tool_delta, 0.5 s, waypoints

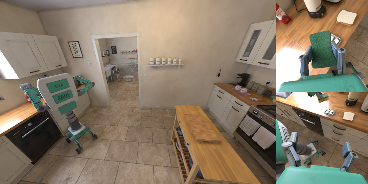R -1483 713 1774, -68 61 -41, -27 31 91, 116. L -1903 849 1567, -46 69 57, 78 0 63, 49. Base. Camera 1008, -2 46 89, 100 4 0

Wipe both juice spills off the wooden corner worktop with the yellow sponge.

R500500500500500500500 L451543427523499478495 B500500500
